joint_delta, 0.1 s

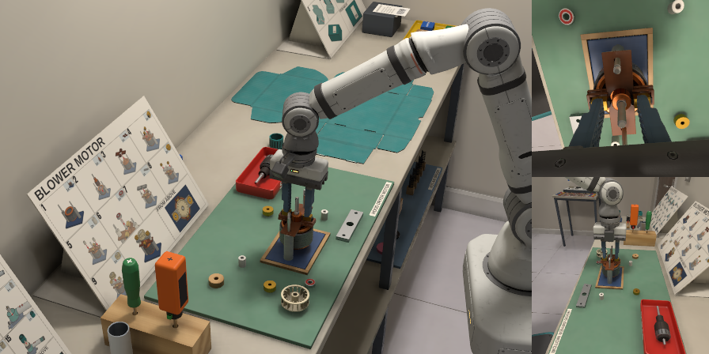R joints -5 17 105 0 58 -71, 547 39 120, 1 0 -100, 97 -25 1, 36. Torso joints 344. Camera 421 1345 1067, 12 -82 -55, -99 -14 0

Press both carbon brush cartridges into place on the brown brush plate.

R500515510500478500500 T499
